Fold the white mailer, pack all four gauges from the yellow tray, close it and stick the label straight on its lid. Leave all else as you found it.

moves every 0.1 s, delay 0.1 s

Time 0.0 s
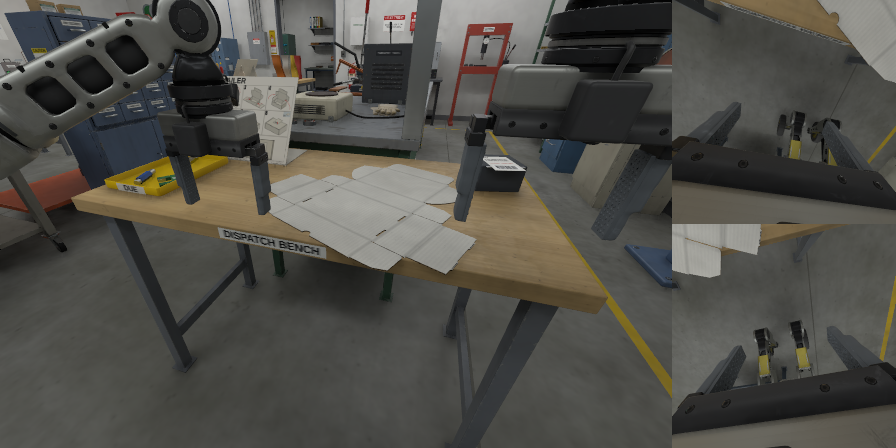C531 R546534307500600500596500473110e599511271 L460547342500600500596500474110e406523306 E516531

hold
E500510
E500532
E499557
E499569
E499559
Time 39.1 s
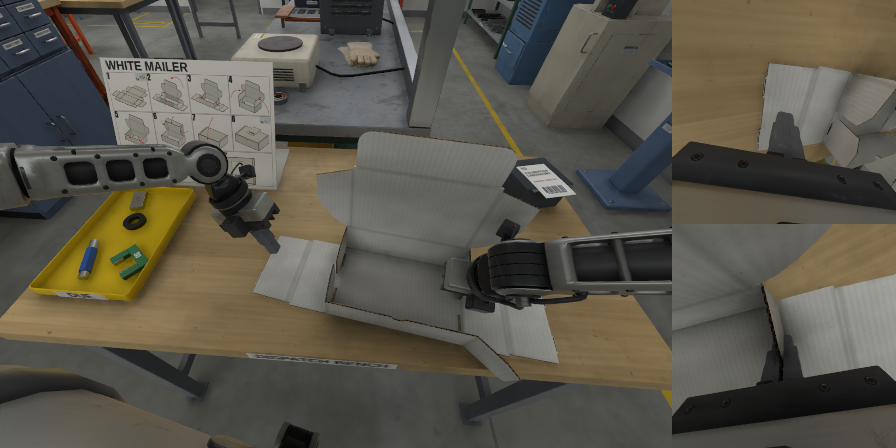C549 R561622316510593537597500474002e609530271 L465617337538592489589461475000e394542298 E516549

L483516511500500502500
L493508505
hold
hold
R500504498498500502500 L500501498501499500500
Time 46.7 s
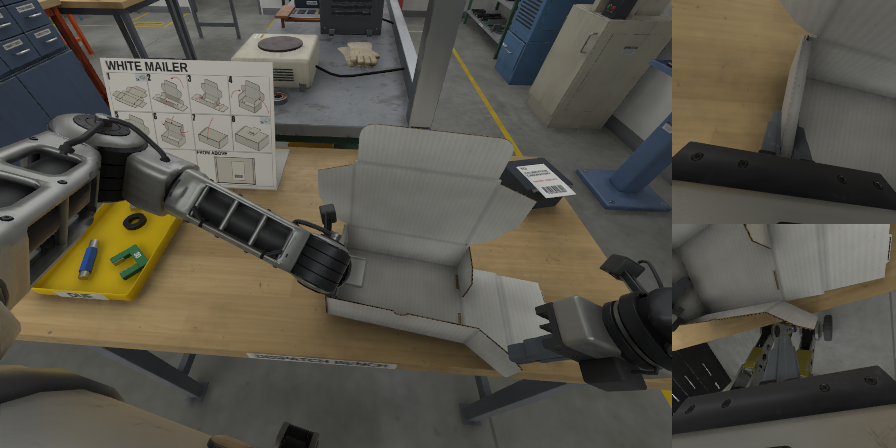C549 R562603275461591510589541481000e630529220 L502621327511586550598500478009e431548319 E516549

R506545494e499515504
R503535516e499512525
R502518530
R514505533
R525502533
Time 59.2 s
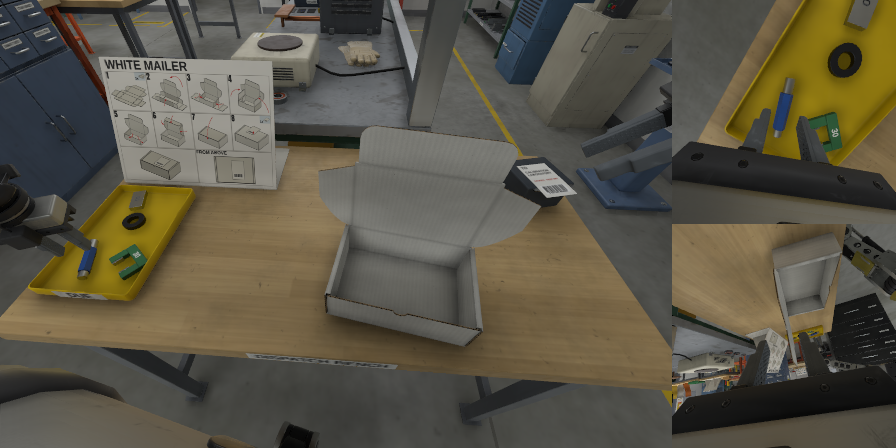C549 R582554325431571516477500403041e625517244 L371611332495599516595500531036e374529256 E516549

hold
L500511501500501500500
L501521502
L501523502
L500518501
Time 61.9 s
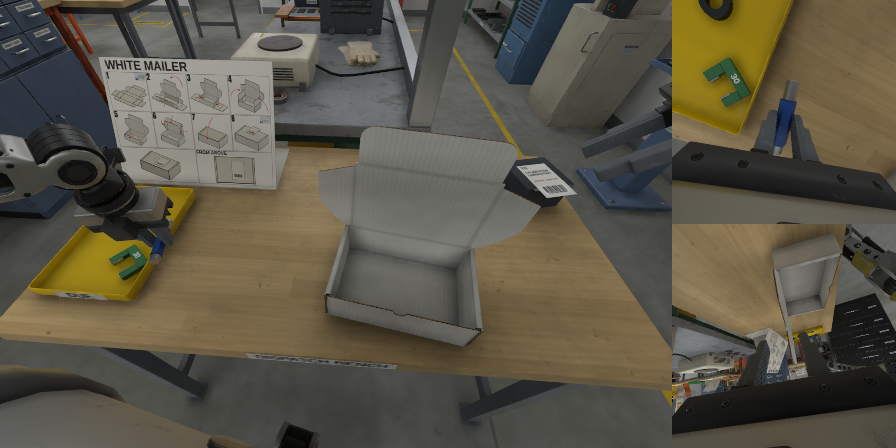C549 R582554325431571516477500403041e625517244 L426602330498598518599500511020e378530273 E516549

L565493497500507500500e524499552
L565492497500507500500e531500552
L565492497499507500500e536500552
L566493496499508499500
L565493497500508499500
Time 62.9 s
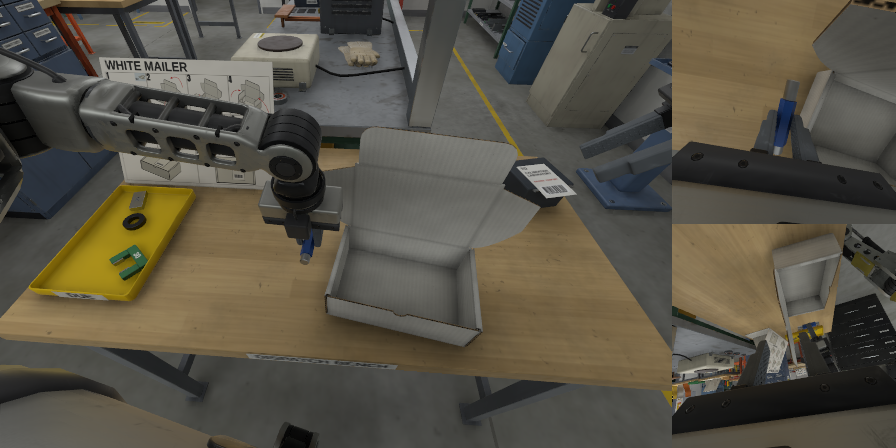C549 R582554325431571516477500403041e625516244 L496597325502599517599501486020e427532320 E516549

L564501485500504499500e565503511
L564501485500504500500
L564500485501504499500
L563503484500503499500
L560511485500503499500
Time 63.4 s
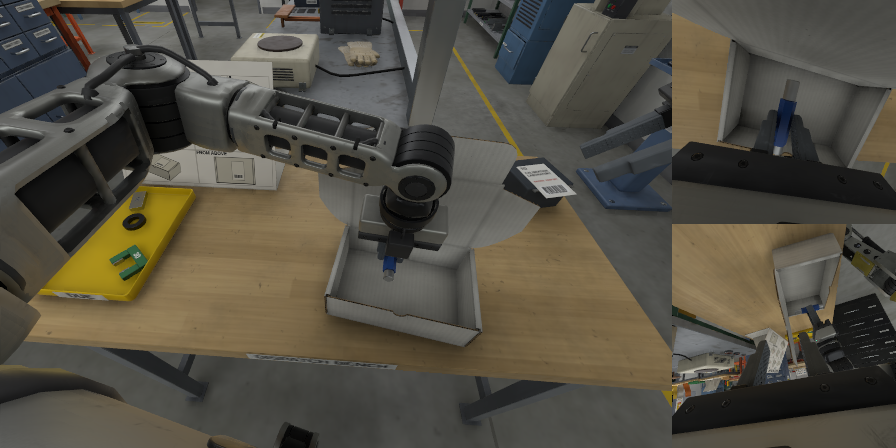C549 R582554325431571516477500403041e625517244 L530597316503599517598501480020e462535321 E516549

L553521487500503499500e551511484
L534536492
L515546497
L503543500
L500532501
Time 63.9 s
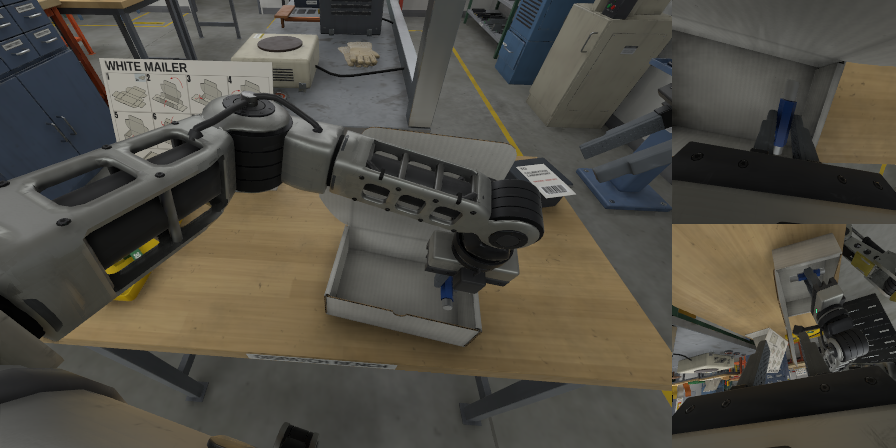C549 R582554325431571516477500403041e625517244 L550614311504599516597500477020e478545315 E516549

L499521501
L499514501501501500515
L499508501501500500509
L500502500500500500500
hold
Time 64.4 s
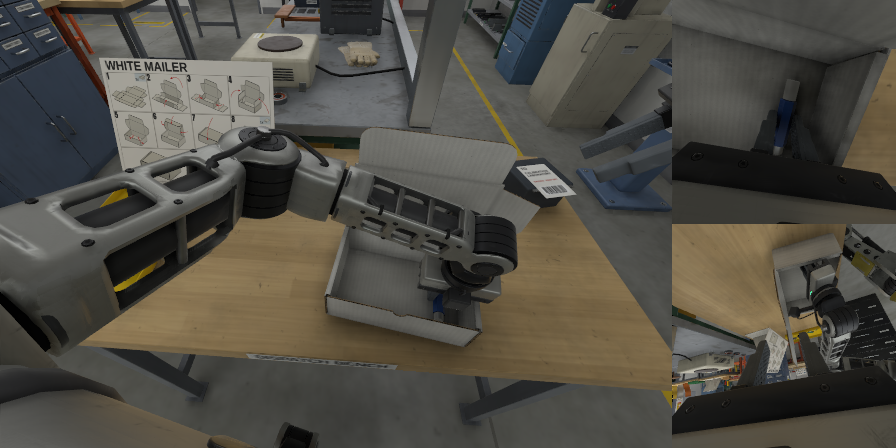C549 R582554325431571516477500403041e625517244 L550623312504598517597500477020e479549313 E516549

hold
hold
hold
hold
L500479500
L499457501e497476508
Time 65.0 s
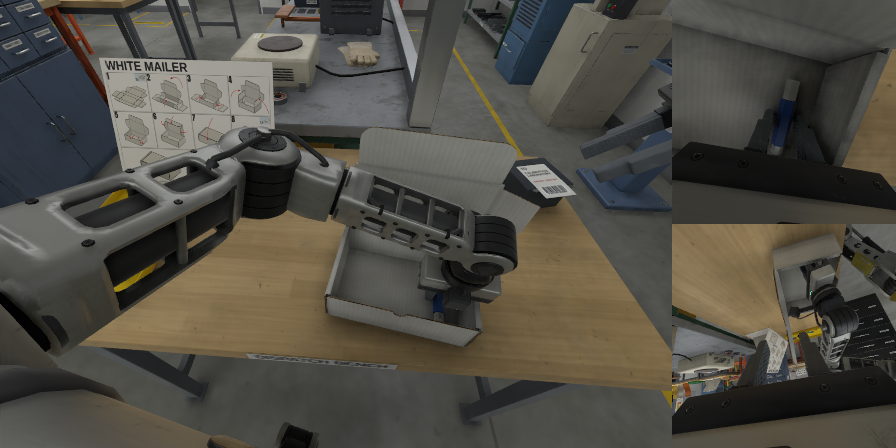C549 R582554325431571516477500403041e625517244 L550619312504598517597500476029e478547314 E516549

L496443502e494468510
L489443502500500500540e487466511
L469457507499501501540e469476514
L450476512499503501540e450486516
L439492516499504501516e437494514
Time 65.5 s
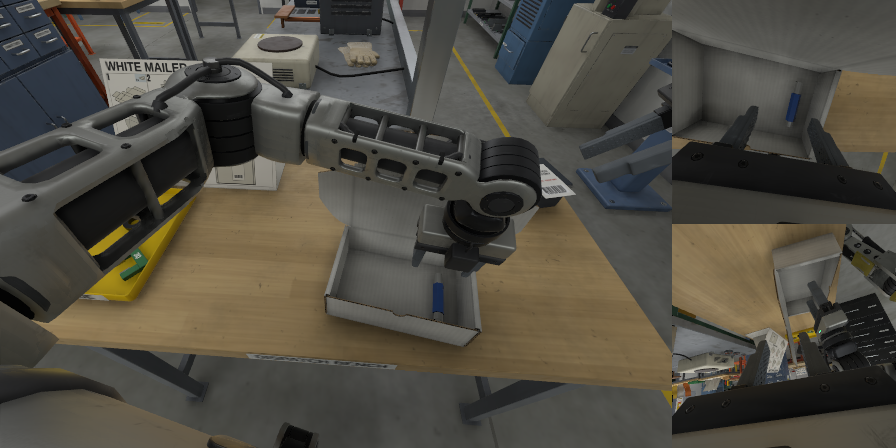C549 R582554325431571516477500403041e625517244 L537596315505599517597500474078e465534321 E516549

L435500516499505501500e435497508
L435503516498505501500e431496502
L435504516498504501500
L435503516499504501500
L435503515499505501500
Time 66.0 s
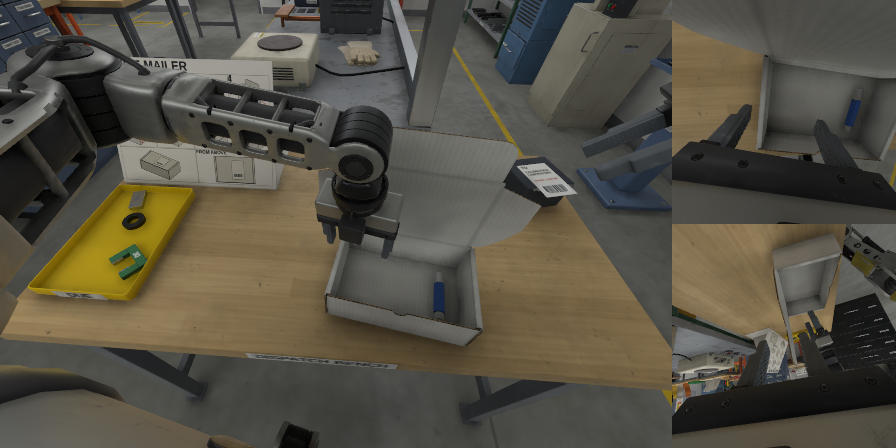C549 R582553325431571516477500403041e625517244 L503595323506599515594500466083e429531320 E516549

L434505513499505501500
L435507510499505501500e439496469
L435509507500506501500
L435510504500506500500
L435511502500506500500
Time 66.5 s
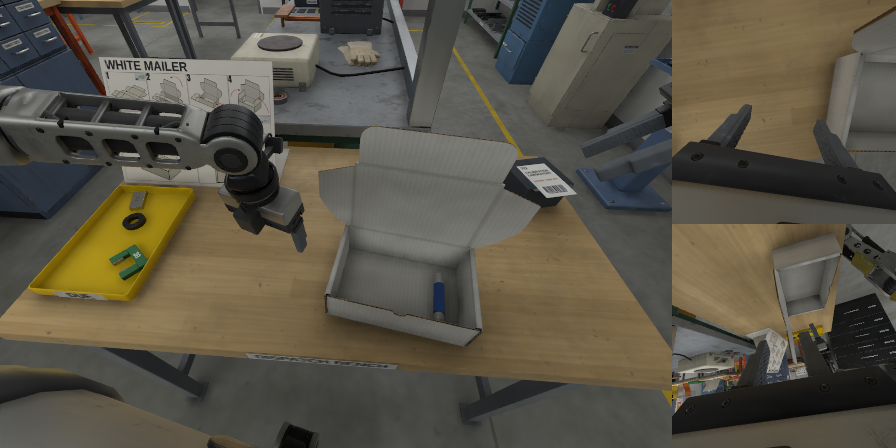C549 R582554325431571516477500403041e625517244 L468599328507599513590499456083e396531302 E516549

L435511502501507500500
L435511502501507500500
L435511503500507500500
L435510503500507500500
L435510503501507500500
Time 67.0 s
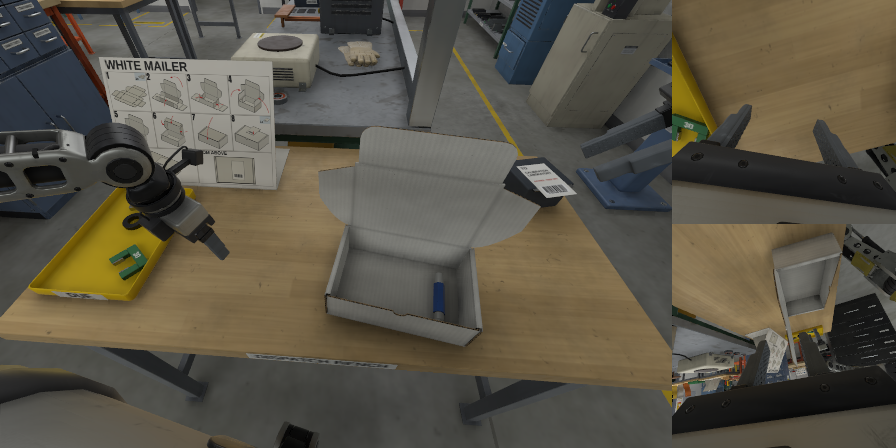C549 R582554325431571516477500403041e625517244 L433605329509599513584499445083e378531274 E516549

L435511502501507500500
L436511502501507500500
L439510502501507500500
Re500499500 L444509502501506501500e497501485
L455508502500505501500
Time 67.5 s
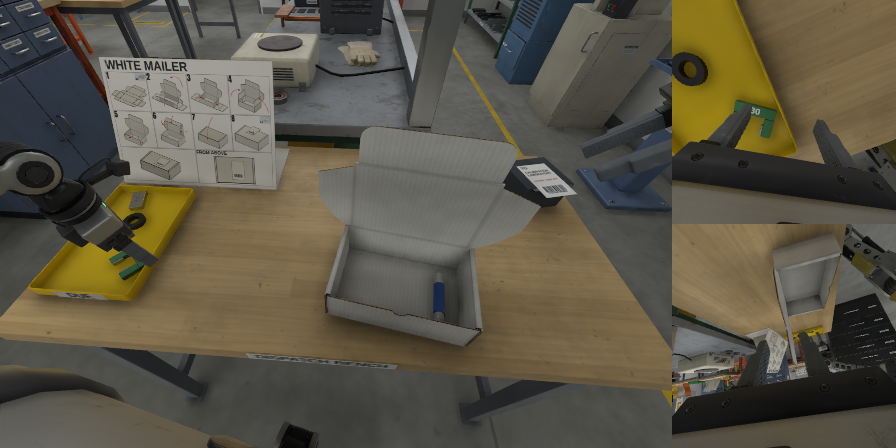C549 R582554325431571516477500403041e625517244 L400610330511598513577500436083e374529259 E516549

L468505502500504500500
L483503500
hold
L500500500
hold
L500502500
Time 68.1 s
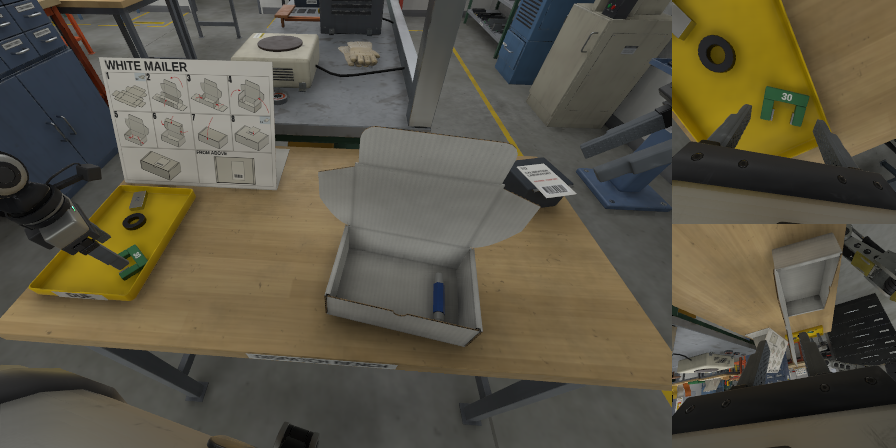C549 R582554325431571516477500403041e625517244 L391612330512598513574500433083e374529258 E516549

L500511500
L500521500
L500522500
L500517500
L500511500
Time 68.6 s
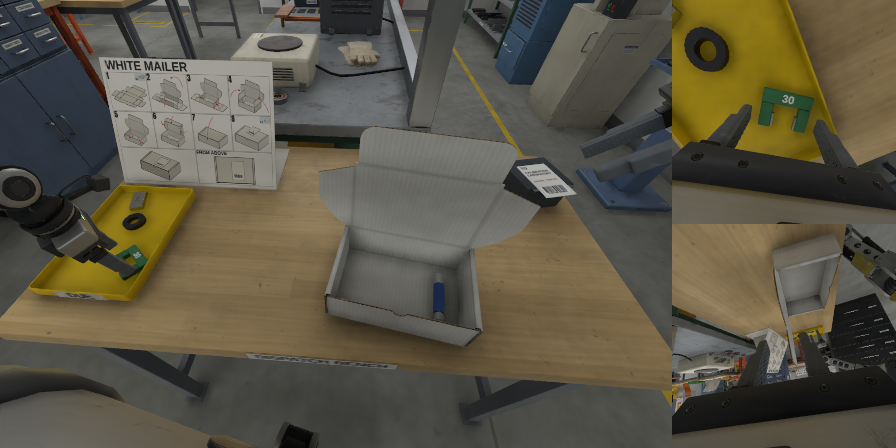C549 R582554325431571516477500403041e625517244 L391620330512599512574500433083e375530262 E516549

L500507500
L500504500
hold
hold
L500499500500500500460
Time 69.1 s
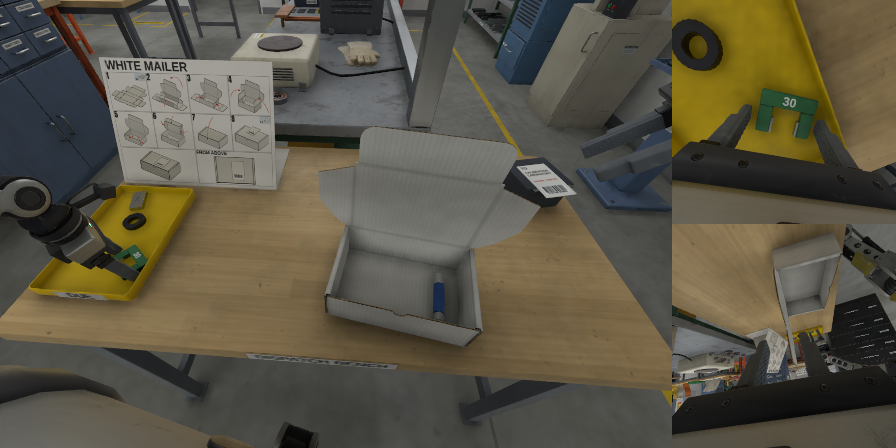C549 R582554325431571516477500403041e625517244 L391622330512598513574500433083e375530263 E516549

L500500500500500500460
L500500500500500500460
L500500500500500500490
L500500500500500500490
L500500500500500500490
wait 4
L502483500
L508467500
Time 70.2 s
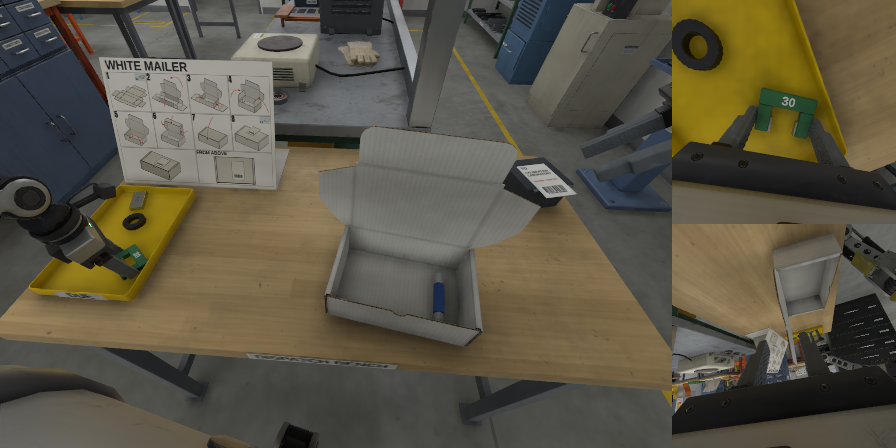C549 R582554325431571516477500403041e625517244 L391622330512599512574499433069e375529262 E516549

L527462500501497500500
L547467499500495500500
L560476498500493500500
L565486498500492500500
L567491498500492499500
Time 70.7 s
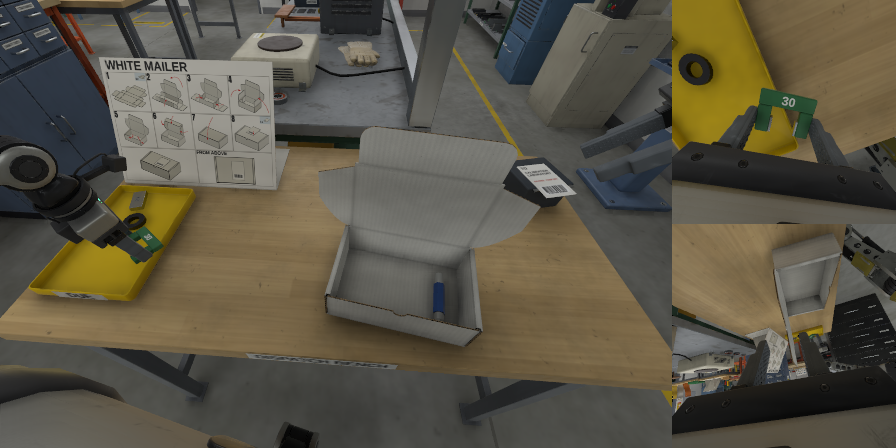C549 R582554325431571516477500403041e625517244 L412606330510599514579501439069e375529263 E516549

L568491498500492499500
L568491497500492500500
L567491497500492500500e521503551
L567490498500492499500e528500554
L567490498500491499500e538501556
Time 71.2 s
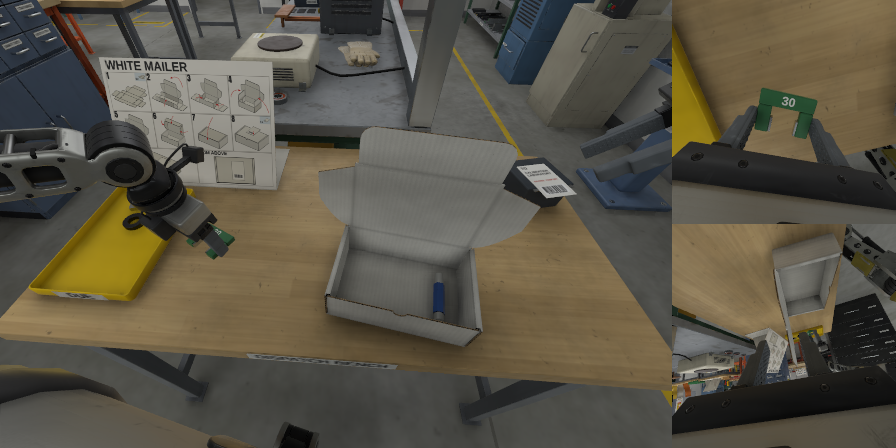C549 R582554325431571516477500403041e625517244 L448602329508599515587501451069e385532288 E516549

L567491497500491499500e546501555
L567491497500492499500
L567493496500493500500
L568495493500493499500
L568497489500494499500e564504532
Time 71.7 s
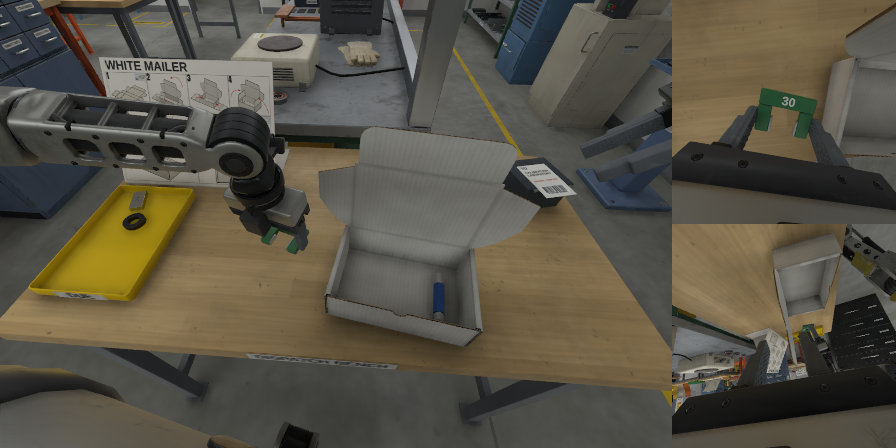C549 R582554325431571516477500403041e625517244 L485597327505599516594501465069e414532314 E516549

L567499486500495499500e567501525
L566501485500496500500
L566502485500496500500
L564508485501496499500
L558518486501497499500
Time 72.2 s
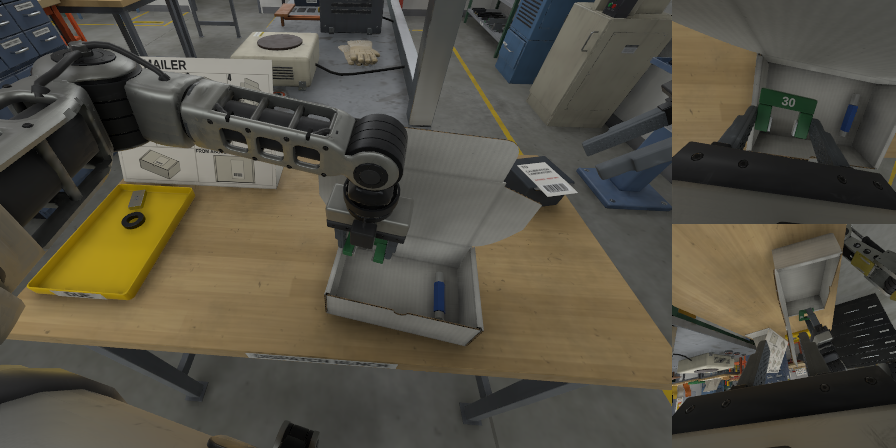C549 R582553325431571516477500403041e624516244 L520597320504599516597501474069e451535323 E516549

L539534491500498499500e540519493
L519547496e521524492
L505545499e508522494
L500534500
L499522500
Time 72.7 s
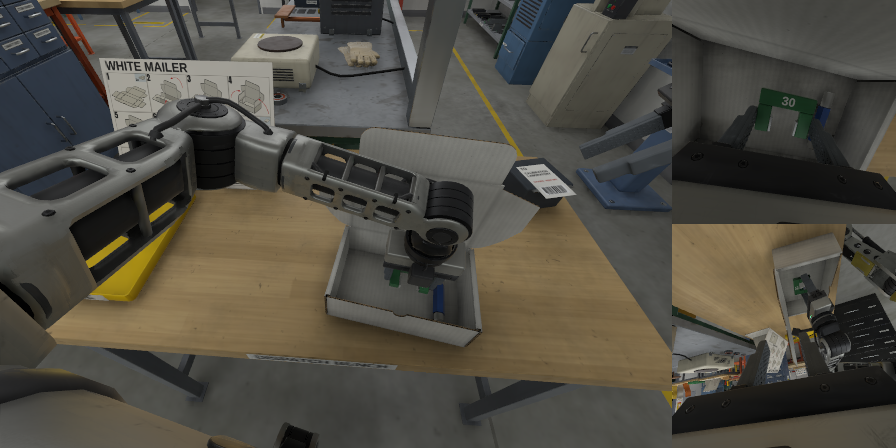C549 R582554325431571516477500403041e625517244 L535617316504599516597500477069e464546319 E516549

L499515500500501500514
L499508501501500500509
hold
L500501499500500500500
hold
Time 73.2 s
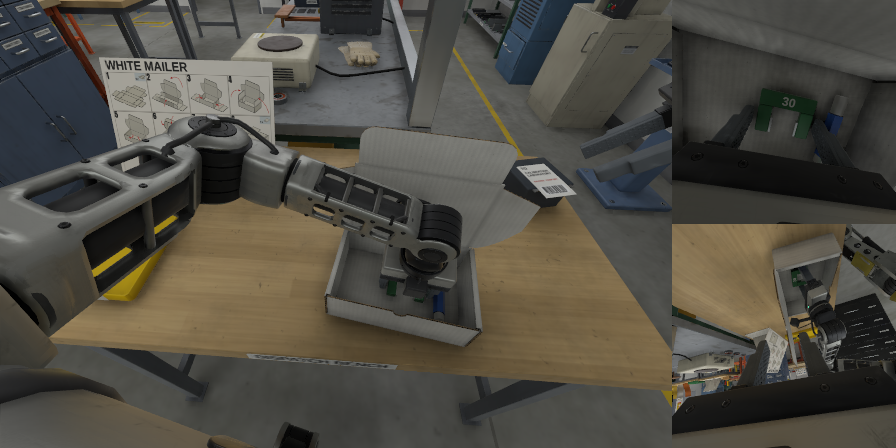C549 R582554325431571516477500403041e625517244 L535623316504598517597500477078e464548319 E516549

L500500500
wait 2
L500479500
L499458500
L496444501
L489443502499500500468e488469507
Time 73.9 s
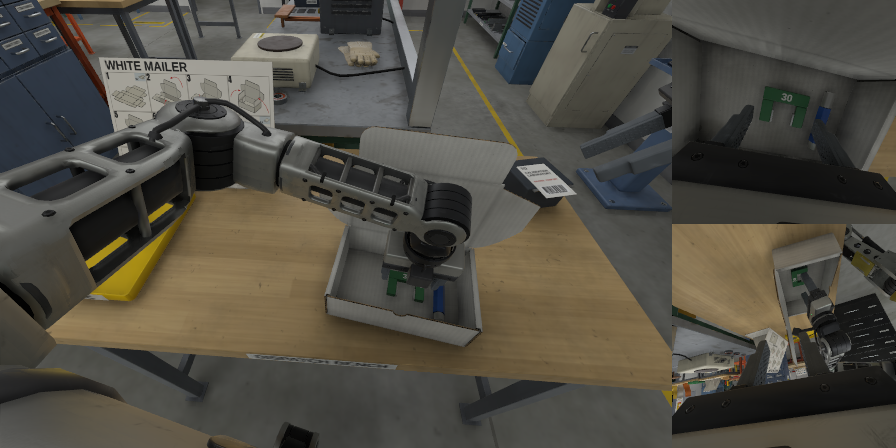C549 R582554325431571516477500403041e625517244 L534608317504598517597500477078e462541321 E516549

L471457507499498501500e469472508
L452476512499496501500
L440491514499494501500
L437499514498494500500
L436504514498494500500
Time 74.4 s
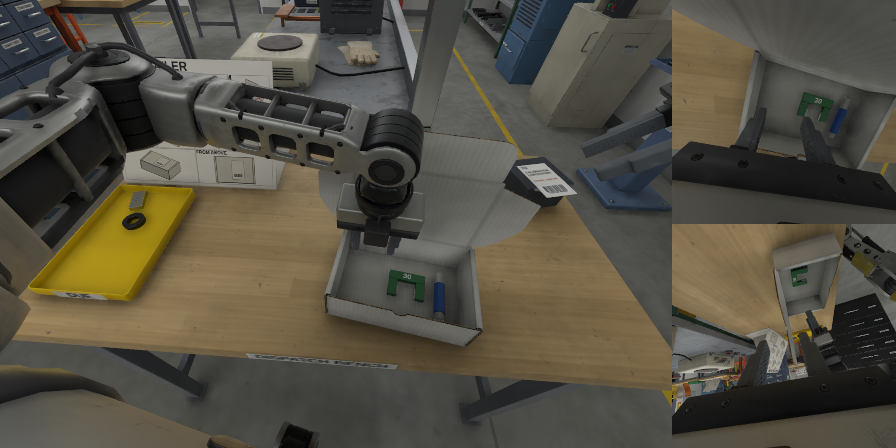C549 R582554325431571516477500403041e625517244 L510594322503599516599499484046e437533322 E516549

L436504515498494501500e439496484
L437505517499494501500e443494479
L438505519500494501500
L439507522502495501500
L441508525503495501500
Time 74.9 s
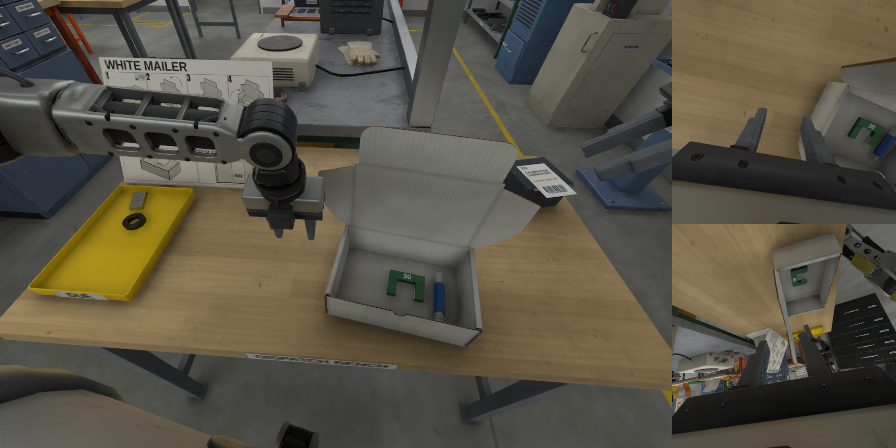C549 R582554325431571516477500403041e625517244 L476597332501599516600500494046e405532309 E516549

L442508526503495501500
L442508527503494501500
L441508527503494500500
L441508526503495500500e477497472
L442508526504495501500e482496476
